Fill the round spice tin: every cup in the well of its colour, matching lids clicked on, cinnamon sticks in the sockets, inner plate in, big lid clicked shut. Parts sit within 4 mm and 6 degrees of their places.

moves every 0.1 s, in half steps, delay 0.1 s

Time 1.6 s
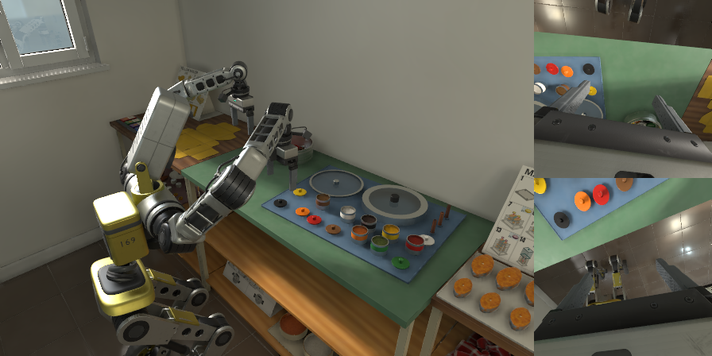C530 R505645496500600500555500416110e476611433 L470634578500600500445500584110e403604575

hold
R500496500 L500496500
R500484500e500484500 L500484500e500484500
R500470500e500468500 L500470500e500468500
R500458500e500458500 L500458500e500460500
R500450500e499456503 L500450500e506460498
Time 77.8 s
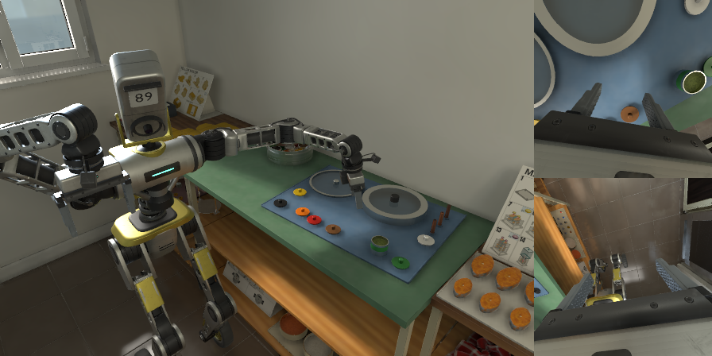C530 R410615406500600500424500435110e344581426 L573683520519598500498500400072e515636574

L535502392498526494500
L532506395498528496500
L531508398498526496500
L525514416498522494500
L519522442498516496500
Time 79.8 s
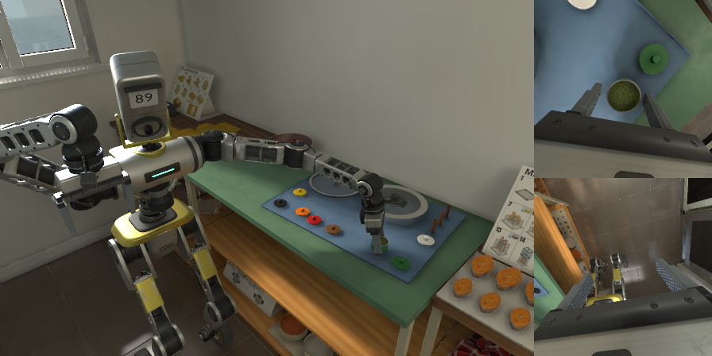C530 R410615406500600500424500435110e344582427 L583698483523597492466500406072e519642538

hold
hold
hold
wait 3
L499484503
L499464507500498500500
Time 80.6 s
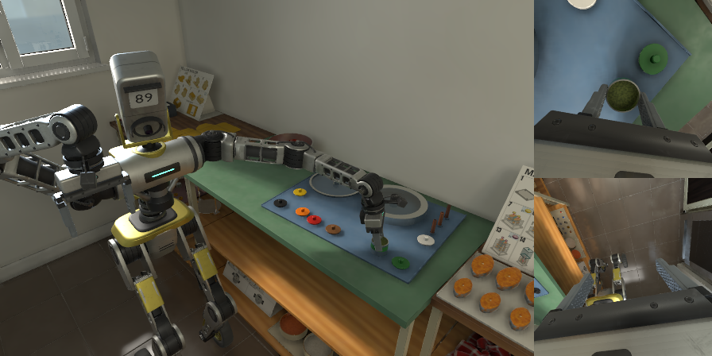C530 R410615406500600500424500435110e344582427 L583698483523597492466500406053e519642538

L494440526500492500500
L488430553500486500500
L483438579500478500500
L479456595500474500500
L474472604500470500500
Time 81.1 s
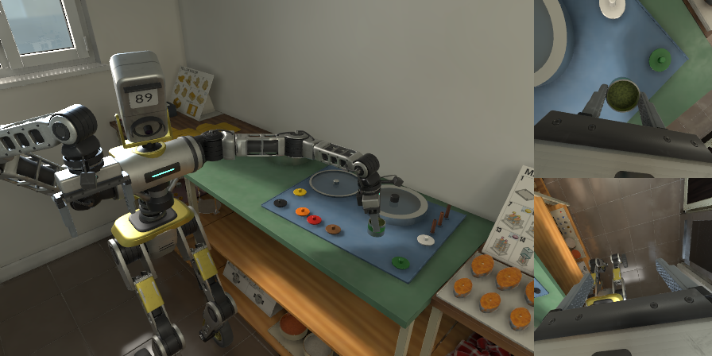C530 R410615406500600500424500435110e344582427 L582686491524597494473500404053e520637551

L473482607501468502500
L472492609501468502500
L470496610501468502500
L470498610499468503500
L470496608499470503500
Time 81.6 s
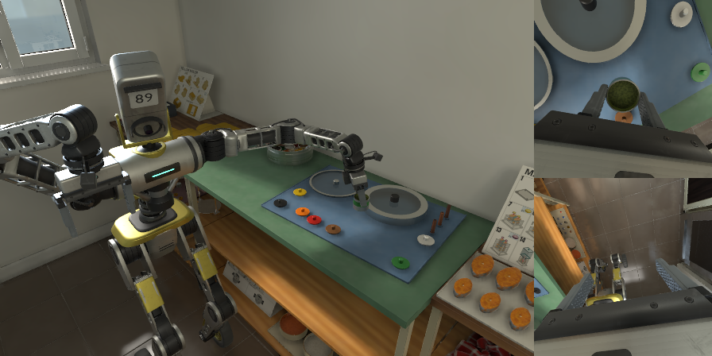C530 R410615406500600500424500435110e344582427 L575680520525597501502500400053e514636576

L467496607500470500500
L467498607500468500500
L467498607501468502500
L467496607501468502500
Re498500501 L464496606500470500500e442500557
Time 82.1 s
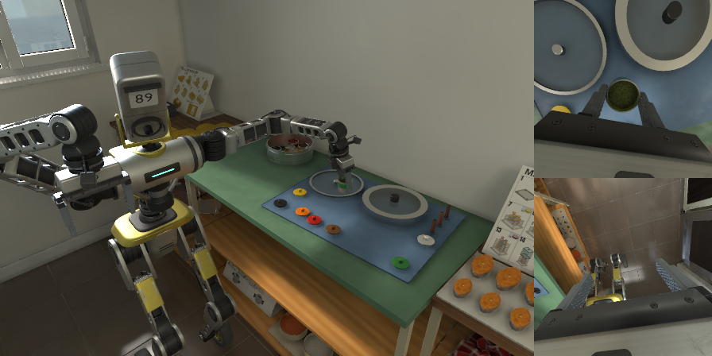C530 R410615406500600500424500435110e344582427 L566679549523597507531500405053e501634597

L463496607500470500500
L463496607500468500500
L462496605501468502500
L461496603501470502500e439500536
L462496605502468499500e440502532
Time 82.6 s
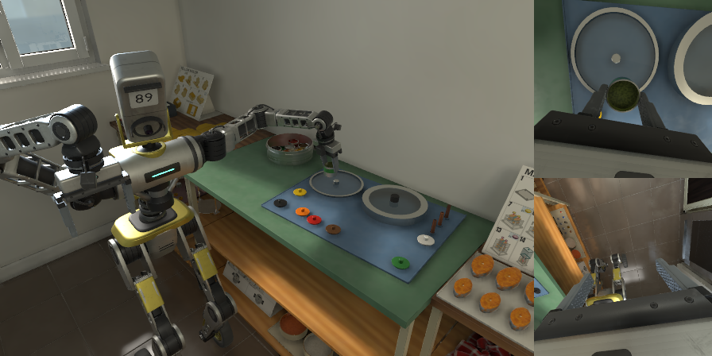C530 R410615406500600500424500435110e344582427 L555678581520597514560500420053e484633611

L460498606502468499500e438500528
L459498604501470502500e445502523
L458496602500470500500
L457496603500468500500
L455496604500468500500
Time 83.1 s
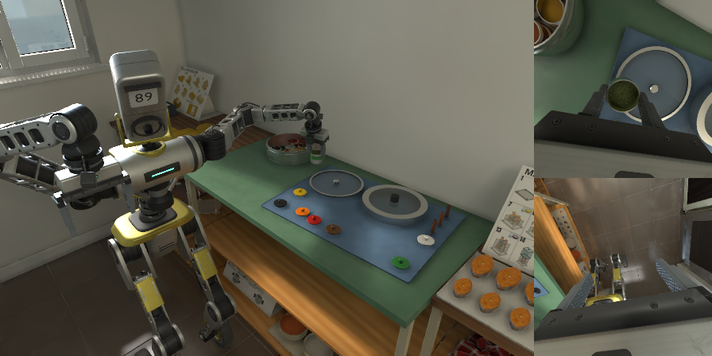C530 R410615406500600500424500435110e344581426 L544677609515597519580500440053e468634618

L454496602500470500500e456498510
L454496602503470501500e462504507
L453496600503468501500e472502505
L453496600500468500500e471496503
L451496601500468500500e475496502
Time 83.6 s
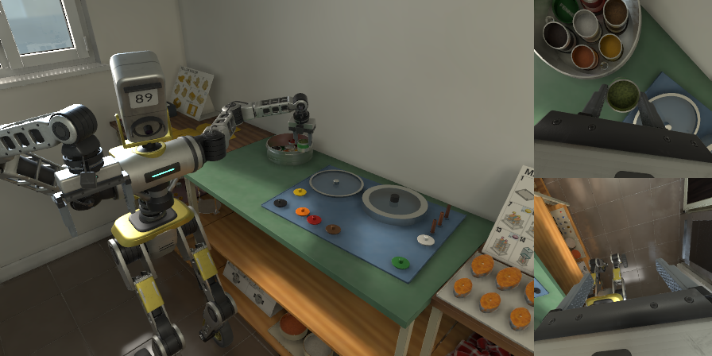C530 R410615406500600500424500435110e344581427 L532676637508597523594500466053e456633621

L451494599500470500500e486496502
L451496599502470499500e494496502
L451498599502468499500
L450498597500468500500
L450500593501470502500
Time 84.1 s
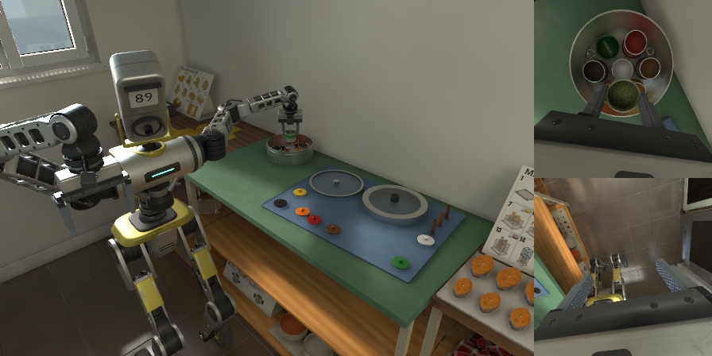C530 R410615406500600500424500435110e344581427 L518675665501597524600500496053e453632621

L455504584503474501500
L465512562502480499500
L480520539502488499500
L493518518
L500510506
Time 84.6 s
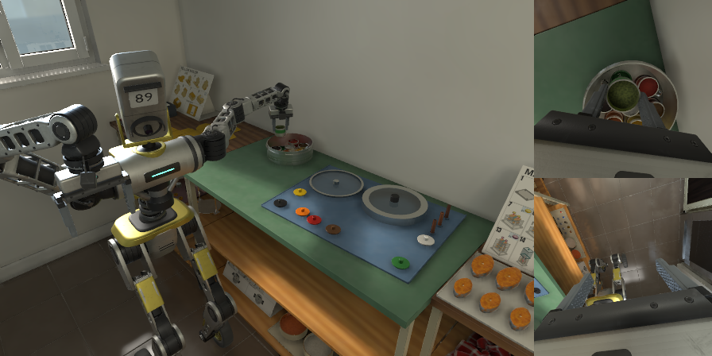C530 R410615406500600500424500435110e344581427 L507678684496597523599500517053e458631621

L502504499
hold
hold
hold
L500512500
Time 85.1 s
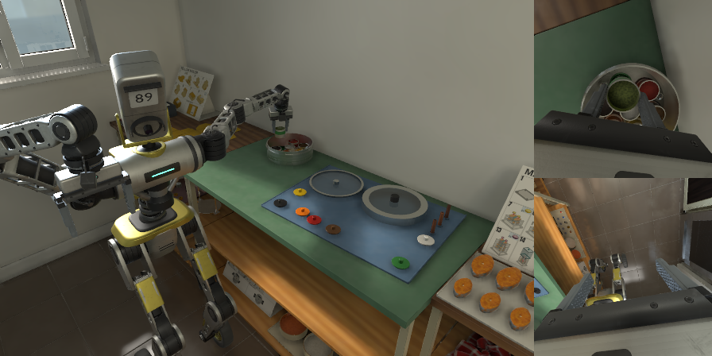C530 R410615406500600500424500435110e344581427 L507679684496597524599500517053e459632621

L498528501500498500500
L498548501
L500562500
L502558499e502538499
L502546499
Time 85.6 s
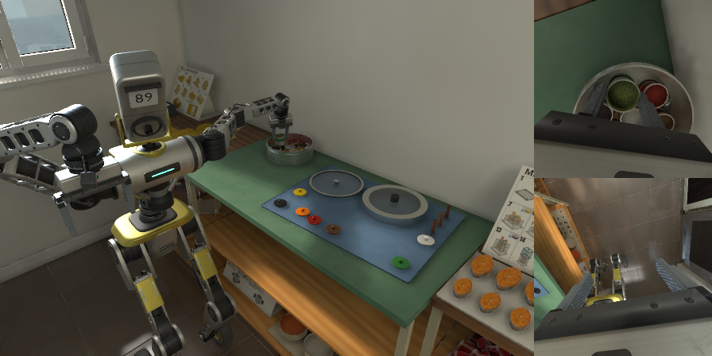C530 R410615406500600500424500435110e344581427 L507691685495597524598500518053e458637621

L500534500
L498524501
L500518500
L500514500
L502508499
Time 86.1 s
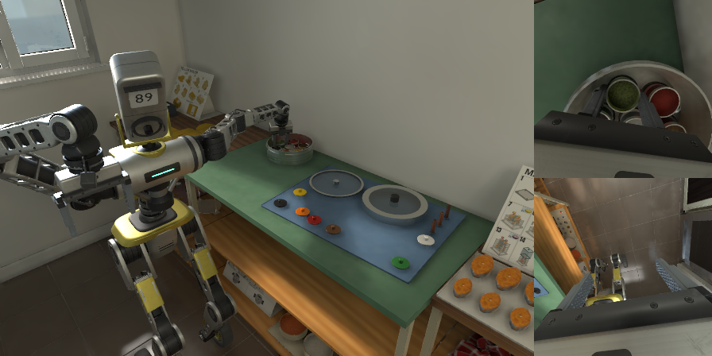C530 R410615406500600500424500435110e344581427 L507698685496597524598500518053e459642620

L500502500
hold
hold
L500500500500500500510
L500500500500500500508
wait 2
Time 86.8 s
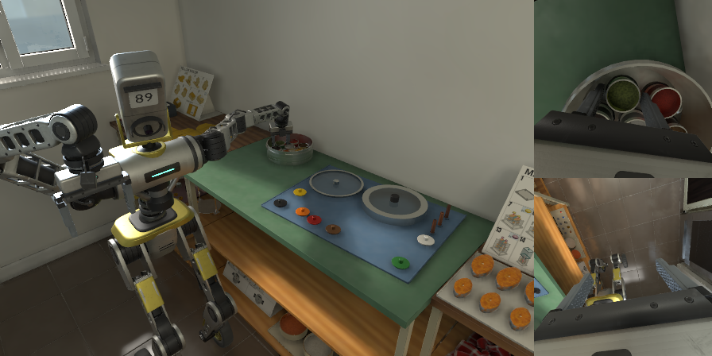C530 R410615406500600500424500435110e344581427 L507699685496597524598500518062e459643620

L500492500
L500474500
L507452486500502500500
L519434462498504501500
L529436436496508500500
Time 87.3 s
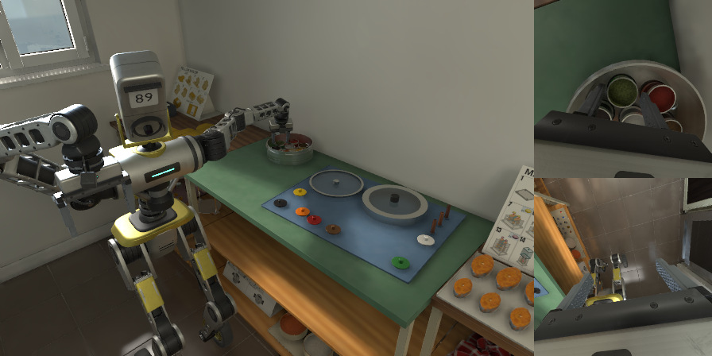C530 R410615406500600500424500435110e344581427 L508694684496597524598500517061e458640621

L537456413496510500500
L542478400496512500500e479498502
L544492393493512499500e489512500
L540500390493512499500
L536504389494512500500
